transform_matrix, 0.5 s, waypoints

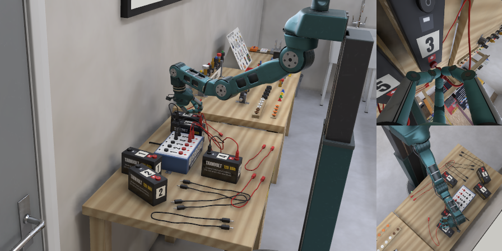R 516 -283 133, -47 -56 -68, -43 -53 73, 5, tips 0 -5 150, 12 7 151, -12 7 151. Base. Camera 19 1632 888, 25 -89 -39, -95 -30 6
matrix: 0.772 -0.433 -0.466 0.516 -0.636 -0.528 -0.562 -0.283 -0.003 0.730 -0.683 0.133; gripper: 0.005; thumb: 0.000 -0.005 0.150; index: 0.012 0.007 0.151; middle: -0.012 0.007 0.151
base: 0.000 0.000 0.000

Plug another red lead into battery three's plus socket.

matrix: 0.772 -0.431 -0.467 0.515 -0.636 -0.531 -0.561 -0.284 -0.006 0.730 -0.684 0.127; gripper: 0.000; thumb: 0.000 -0.005 0.151; index: -0.007 0.002 0.141; middle: 0.007 0.003 0.140
